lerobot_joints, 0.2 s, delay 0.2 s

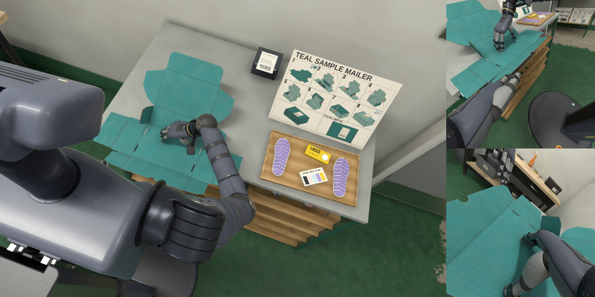R joints 25 18 -45 85 61 -68 -57, 447 -15 835, 1 3 -100, -2 100 2, 96, tips 17 -11 122, 21 106 124, 4 108 125, -13 107 122, -28 104 102. L joints -52 67 -7 128 68 -29 -6, 170 229 861, -38 -29 -88, -81 57 16, 30, tips 55 -104 74, 27 -143 97, 4 -154 101, -18 -146 97, -39 -120 89. Torso joints 815. Base. Camera -39 -268 1856, 46 7 -88, 32 -94 10
{"right_j1.pos": 25.3, "right_j2.pos": 18.2, "right_j3.pos": -44.8, "right_j4.pos": 85.1, "right_j5.pos": 61.2, "right_j6.pos": -68.2, "right_j7.pos": -57.1, "right_grip.pos": 100, "right_thumb_x.pos": 16.7, "right_thumb_y.pos": -10.6, "right_thumb_z.pos": 121.9, "right_index_x.pos": 20.8, "right_index_y.pos": 105.8, "right_index_z.pos": 124.0, "right_middle_x.pos": 3.6, "right_middle_y.pos": 107.8, "right_middle_z.pos": 124.9, "right_ring_x.pos": -12.6, "right_ring_y.pos": 107.3, "right_ring_z.pos": 121.7, "right_little_x.pos": -28.0, "right_little_y.pos": 104.3, "right_little_z.pos": 102.3, "left_j1.pos": -52.3, "left_j2.pos": 67.0, "left_j3.pos": -6.6, "left_j4.pos": 127.7, "left_j5.pos": 68.4, "left_j6.pos": -29.1, "left_j7.pos": -5.6, "left_grip.pos": 31, "left_thumb_x.pos": 55.4, "left_thumb_y.pos": -103.8, "left_thumb_z.pos": 74.3, "left_index_x.pos": 26.5, "left_index_y.pos": -143.2, "left_index_z.pos": 96.7, "left_middle_x.pos": 4.2, "left_middle_y.pos": -154.0, "left_middle_z.pos": 101.3, "left_ring_x.pos": -17.8, "left_ring_y.pos": -145.6, "left_ring_z.pos": 97.1, "left_little_x.pos": -39.3, "left_little_y.pos": -120.3, "left_little_z.pos": 88.6, "t1.pos": 815.3, "forward.pos": 0.0, "left.pos": 0.0, "turn_left.pos": 0.0}

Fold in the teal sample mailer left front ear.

{"right_j1.pos": 25.4, "right_j2.pos": 17.8, "right_j3.pos": -45.4, "right_j4.pos": 83.4, "right_j5.pos": 61.0, "right_j6.pos": -68.4, "right_j7.pos": -57.8, "right_grip.pos": 91, "right_thumb_x.pos": 13.7, "right_thumb_y.pos": -7.7, "right_thumb_z.pos": 122.9, "right_index_x.pos": 20.8, "right_index_y.pos": 105.9, "right_index_z.pos": 123.9, "right_middle_x.pos": 5.7, "right_middle_y.pos": 99.8, "right_middle_z.pos": 127.9, "right_ring_x.pos": -13.0, "right_ring_y.pos": 106.8, "right_ring_z.pos": 122.0, "right_little_x.pos": -28.4, "right_little_y.pos": 104.2, "right_little_z.pos": 102.0, "left_j1.pos": -51.7, "left_j2.pos": 67.0, "left_j3.pos": -6.8, "left_j4.pos": 127.7, "left_j5.pos": 68.5, "left_j6.pos": -29.5, "left_j7.pos": -5.5, "left_grip.pos": 31, "left_thumb_x.pos": 55.4, "left_thumb_y.pos": -103.8, "left_thumb_z.pos": 74.4, "left_index_x.pos": 26.5, "left_index_y.pos": -143.2, "left_index_z.pos": 96.7, "left_middle_x.pos": 4.2, "left_middle_y.pos": -153.0, "left_middle_z.pos": 102.3, "left_ring_x.pos": -17.8, "left_ring_y.pos": -146.6, "left_ring_z.pos": 96.2, "left_little_x.pos": -39.8, "left_little_y.pos": -122.7, "left_little_z.pos": 85.1, "t1.pos": 814.6, "forward.pos": -0.1, "left.pos": 0.0, "turn_left.pos": 0.0}
